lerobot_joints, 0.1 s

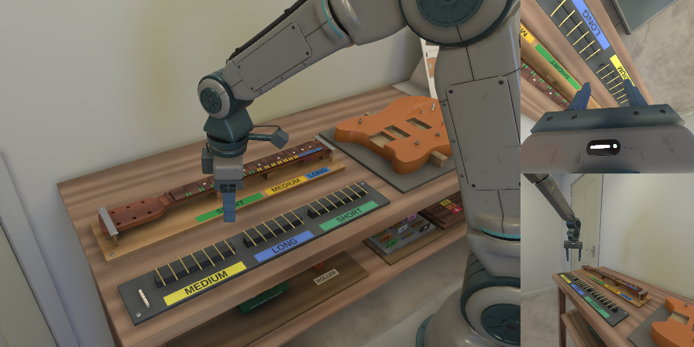R joints -29 20 -6 111 3 50 -39, 476 183 147, 0 0 -100, -87 49 0, 62. Torso joints 546. Base. Camera -46 468 650, 67 -45 -59, -54 -84 3
{"j1.pos": -29.1, "j2.pos": 19.7, "j3.pos": -6.3, "j4.pos": 110.7, "j5.pos": 2.6, "j6.pos": 49.6, "j7.pos": -39.1, "grip.pos": 57, "t1.pos": 546.4, "forward.pos": 0.0, "left.pos": 0.0, "turn_left.pos": 0.0}

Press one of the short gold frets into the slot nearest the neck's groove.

{"j1.pos": -32.5, "j2.pos": 24.7, "j3.pos": -4.2, "j4.pos": 106.4, "j5.pos": 2.1, "j6.pos": 48.4, "j7.pos": -41.2, "grip.pos": 57, "t1.pos": 546.4, "forward.pos": -0.1, "left.pos": 0.0, "turn_left.pos": 0.0}
